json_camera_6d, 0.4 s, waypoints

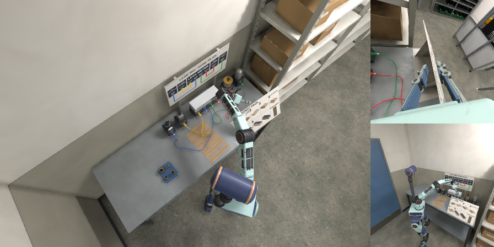R 476 -169 1709, 79 14 59, 48 46 -75, 28. Base. Camera 2737, -6 -38 -92
{"arm": {"position": [0.476, -0.169, 1.709], "rotation": [0.377, -0.878, -0.293, 0.475, 0.456, -0.753], "gripper": 0.028}, "base": [0.000, 0.000, 0.000]}

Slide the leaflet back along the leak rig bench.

{"arm": {"position": [0.475, -0.168, 1.708], "rotation": [0.376, -0.879, -0.295, 0.475, 0.456, -0.753], "gripper": 0.028}, "base": [0.021, -0.015, 0.001]}
